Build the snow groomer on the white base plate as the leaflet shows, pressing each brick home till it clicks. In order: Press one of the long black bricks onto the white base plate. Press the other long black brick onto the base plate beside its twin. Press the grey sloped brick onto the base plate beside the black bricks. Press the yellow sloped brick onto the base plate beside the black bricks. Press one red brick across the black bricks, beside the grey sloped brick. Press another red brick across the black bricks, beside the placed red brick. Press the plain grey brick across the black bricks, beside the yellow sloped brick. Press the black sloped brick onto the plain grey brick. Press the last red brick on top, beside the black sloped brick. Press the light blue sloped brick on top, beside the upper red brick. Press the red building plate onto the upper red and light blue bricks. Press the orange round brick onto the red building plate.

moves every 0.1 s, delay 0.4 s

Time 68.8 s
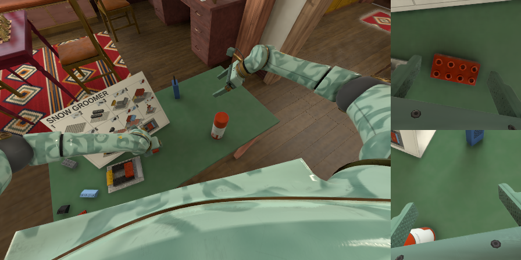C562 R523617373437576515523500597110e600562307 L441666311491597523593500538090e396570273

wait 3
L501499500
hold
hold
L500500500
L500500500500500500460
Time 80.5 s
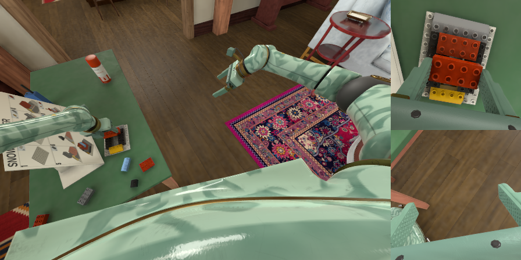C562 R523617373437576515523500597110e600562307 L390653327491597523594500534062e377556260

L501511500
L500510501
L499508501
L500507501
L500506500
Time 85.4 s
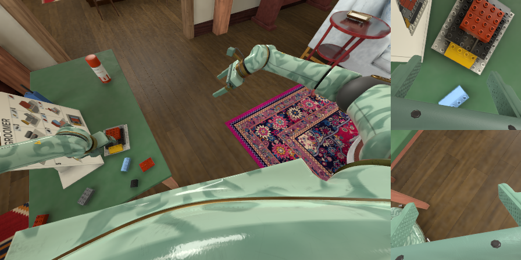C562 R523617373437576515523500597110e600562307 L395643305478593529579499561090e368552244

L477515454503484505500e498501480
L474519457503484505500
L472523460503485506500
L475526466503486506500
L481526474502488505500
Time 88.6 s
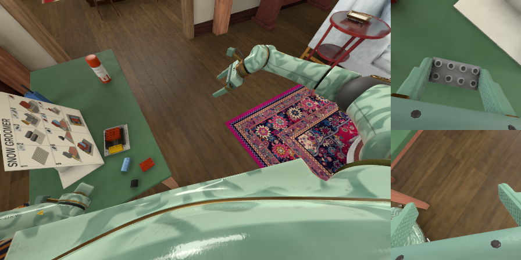C562 R523617373437576515523500597110e600562307 L378658258446581521537500593062e366559225

L521487552500518500500e504498528
L514493555501518500500e505496529
L507500556500518500500
L501506556500518500500
L495514553500518500500
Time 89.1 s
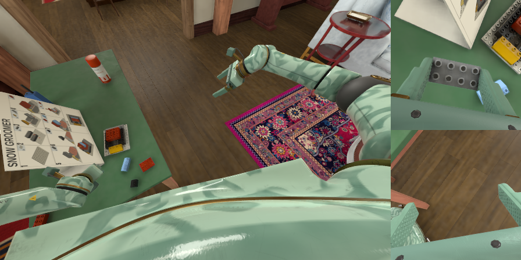C562 R523617373437576515523500597110e600562307 L393643278456582537565501576062e366556230

L491520548500517499500
L490524539500516499500
L493524528501513500500
L496516514501508500500
L499506503500503500500
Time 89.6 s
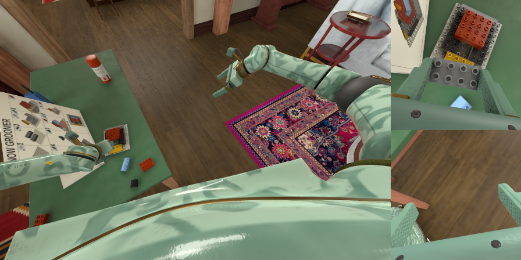C562 R523617373437576515523500597110e600562307 L395645307470582549586501552062e369555244

hold
hold
hold
hold
L499504500
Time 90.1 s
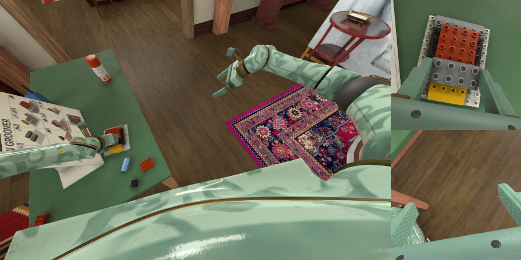C562 R523617373437576515523500597110e600562307 L392654320480582554594500535062e372558250

L499508500500500499500
L500510500
L500510499
L500510500
L499509501
L500507501
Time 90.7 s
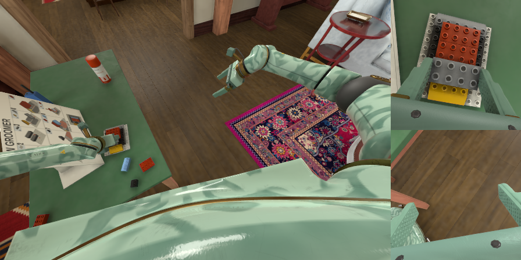C562 R523617373437576515523500597110e600562307 L392656320480582554594500535062e373559251

L500506500
hold
L500501499
hold
hold
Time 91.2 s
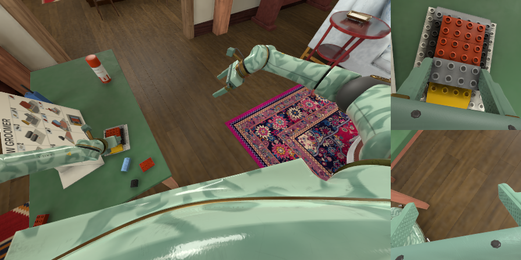C562 R523617373437576515523500597110e600562307 L392661320480582554594500535062e375562252

L500504500
L500508500499500500500
L500511500497500500500
L500511500497500500500
L499512499498500500500
L499511498500500499500
L499507498
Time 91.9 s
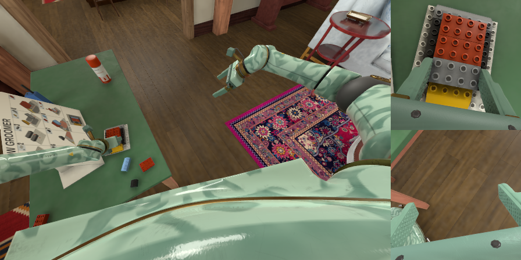C561 R523617373437576515523500597110e600562308 L391662321480582554594500535062e375563253

L500502498499500501500e500498503
L500501498
hold
hold
hold
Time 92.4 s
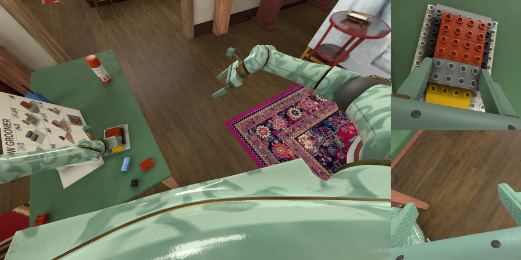C561 R523617373437576515523500597110e599563308 L391662321481582554594499535062e375563253

L499501499499500501518
hold
hold
hold
L501497500
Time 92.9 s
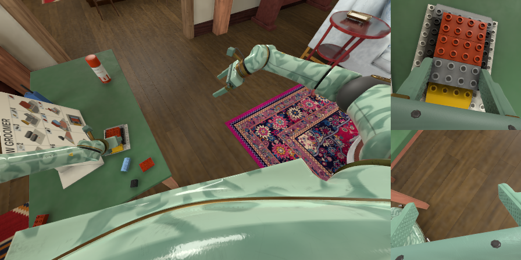C561 R523617373437576515523500597110e600562307 L392662320481582554594499535062e375562253

L501486499500499499500
L501475498500496499500
L504474491498490498500
L509479483497485498500
L512485478496483498500
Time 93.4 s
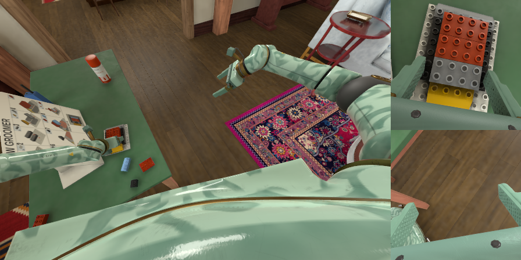C562 R523617373437576515523500597110e600562307 L392662320480582554594500535080e375562253

L514490475495482498500
L515494474496482497500
L516496474496482497500
L516497474496482497500e504503505
L516498474496482496500
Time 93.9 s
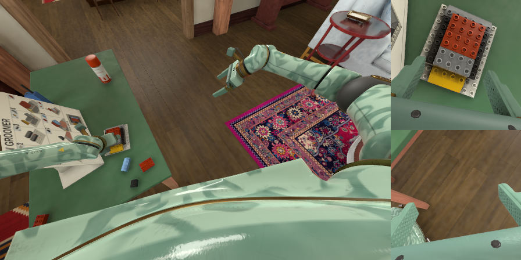C562 R523617373437576515523500597110e600562307 L394651316475584548587498549080e372557250

L517500474497482496500
L517502473497482496500
L517502474497483496500
L517503474497483496500
L517504474498482496500
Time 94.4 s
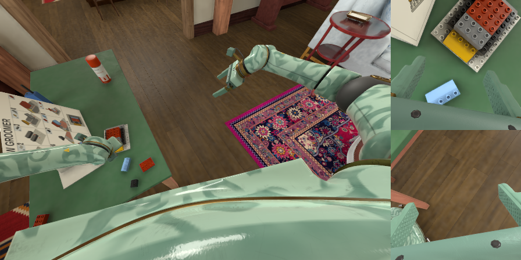C562 R523617373437576515523500597110e600562307 L403648301466589530564499577080e373559251

L517505474498482495500
L517506475498482495500
L518508475498482495500
L517510475499483495500
L517513476499483495500e504510499
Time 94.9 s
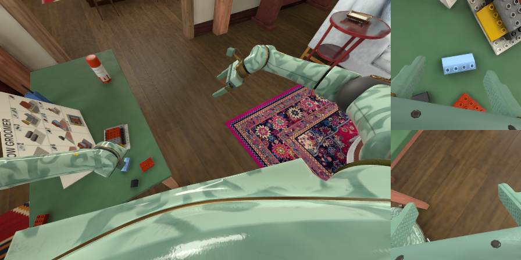C562 R523617373437576515523500597110e600562307 L412650287465593514536499593080e375564252

L515516479500482495500e505511498
L513517482500483495500e504511496
L508512489500490497500
hold
hold
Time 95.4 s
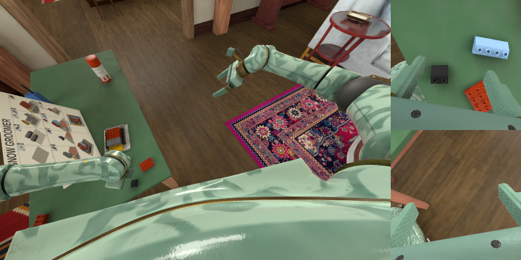C562 R523617373437576515523500597110e600562307 L420654275470595502508500600080e378569251

L500499500500500499500
hold
hold
L501510500500500500478
L502519501500499500500
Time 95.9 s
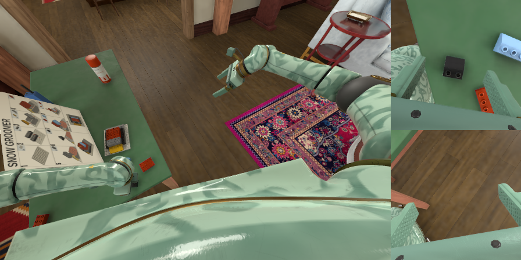C562 R523617373437576515523500597110e600562307 L425659269475597497488500599080e379572250

L502521501
L501517500
L500513499
L500509499
hold
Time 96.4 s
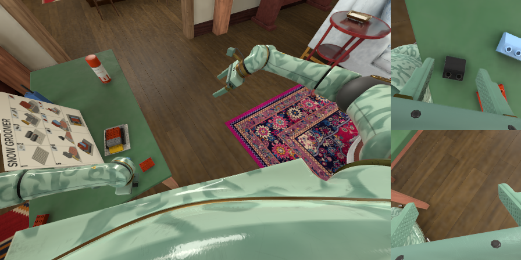C562 R523617373437576515523500597110e600562307 L425662269476597497488500599058e380574250

hold
hold
L500500500500500500460
L500500500500500500460
L500500500500500500460
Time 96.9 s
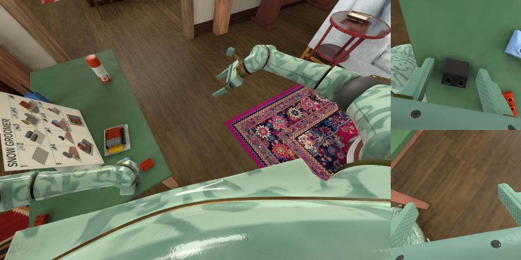C562 R523617373437576515523500597110e600562307 L426669270476597497487500599058e383577250

L500499500500500500490
L499492500500498500490
L499480500500495500490
L497475504500490500500
L493478509500485501500
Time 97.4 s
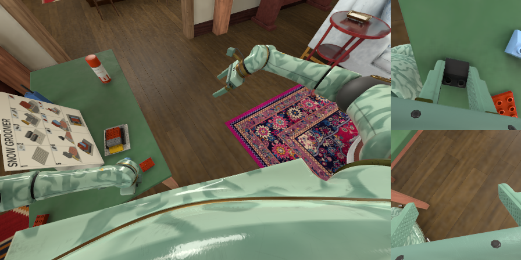C562 R523617373437576515523500597110e600562307 L426670270476597497487500599031e383577250

L489483513499481501500
L487487516499480500500
L487490517500480500500
L487492518500480500500
L487493519500481500500
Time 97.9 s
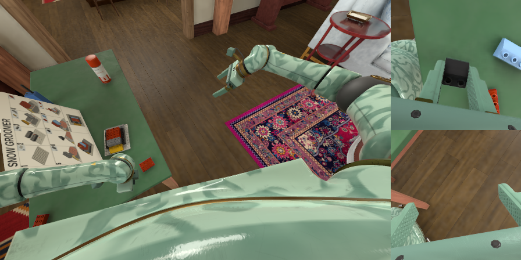C561 R523617373437576515523500597110e600562307 L424661272476597494474500597031e380573251

L487493519500481500500
L486494519500481500500
L486495519500480500500
L487496519500480500500
L488496519500481500500
